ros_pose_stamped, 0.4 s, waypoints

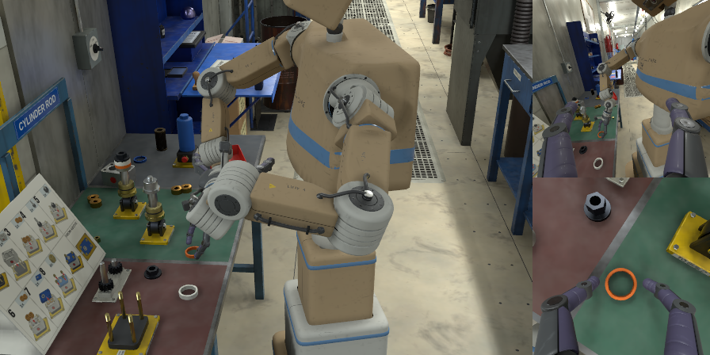R 385 -148 23, 44 11 -89, 26 -96 1, 63, tips 0 -40 146, 0 40 146. L 281 259 484, -22 -97 -7, -97 23 -6, 126, tips 0 75 146, 0 -74 147. Base. Camera 349 1364 1013, -11 -88 -46, -99 14 -3
right_pose: {position: {x: 0.3853, y: -0.1485, z: 0.0229}, orientation: {x: -0.964, y: -0.130, z: -0.231, w: 0.027}}
right_gripper: {position: 0.0629}
right_thumb: {thumb_x: 0.0000, thumb_y: -0.0400, thumb_z: 0.1456}
right_index: {index_x: 0.0000, index_y: 0.0395, index_z: 0.1463}
left_pose: {position: {x: 0.2811, y: 0.2587, z: 0.4841}, orientation: {x: 0.439, y: -0.584, z: 0.440, w: 0.521}}
left_gripper: {position: 0.1261}
left_thumb: {thumb_x: 0.0000, thumb_y: 0.0746, thumb_z: 0.1460}
left_index: {index_x: 0.0000, index_y: -0.0741, index_z: 0.1465}
base: {forward: 0.0000, left: 0.0000, turn_left: 0.000}

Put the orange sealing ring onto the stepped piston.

right_pose: {position: {x: 0.3851, y: -0.1481, z: 0.0136}, orientation: {x: -0.965, y: -0.125, z: -0.230, w: 0.031}}
right_gripper: {position: 0.0442}
right_thumb: {thumb_x: 0.0000, thumb_y: -0.0309, thumb_z: 0.1456}
right_index: {index_x: 0.0000, index_y: 0.0289, index_z: 0.1463}
left_pose: {position: {x: 0.2809, y: 0.2584, z: 0.4842}, orientation: {x: 0.439, y: -0.585, z: 0.440, w: 0.521}}
base: {forward: 0.0002, left: 0.0003, turn_left: 0.000}
